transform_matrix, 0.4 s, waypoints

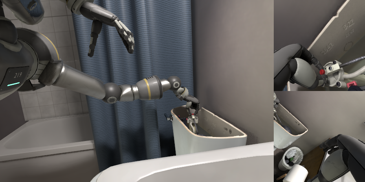R 525 28 1037, 0 0 -100, 100 0 0, 81, tips 13 -10 103, 18 89 104, 3 90 105, -11 90 102, -24 88 86. L 889 413 698, 0 16 -99, -100 -1 0, 4, tips 12 -28 104, 13 -51 105, 6 -37 53, -8 -36 47, -18 -35 43. Camera 545 -427 1017, 8 98 -19, 99 -10 -10
right matrix: 0.000 1.000 0.000 0.525 1.000 0.000 0.000 0.028 0.000 0.000 -1.000 1.037; gripper: 0.081; thumb: 0.013 -0.010 0.103; index: 0.018 0.089 0.104; middle: 0.003 0.090 0.105; ring: -0.011 0.090 0.102; little: -0.024 0.088 0.086
left matrix: 0.012 -1.000 0.003 0.889 -0.987 -0.011 0.161 0.413 -0.161 -0.005 -0.987 0.698; gripper: 0.004; thumb: 0.012 -0.028 0.104; index: 0.013 -0.051 0.105; middle: 0.006 -0.037 0.053; ring: -0.008 -0.036 0.047; little: -0.018 -0.035 0.043

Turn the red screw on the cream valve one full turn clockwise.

right matrix: 0.000 1.000 -0.001 0.525 1.000 0.000 0.000 0.028 0.000 -0.001 -1.000 1.037
left matrix: 0.497 -0.868 0.003 0.890 -0.868 -0.497 0.003 0.415 -0.001 -0.004 -1.000 0.699; index: 0.013 -0.050 0.105; ring: -0.009 -0.035 0.047; little: -0.018 -0.034 0.043
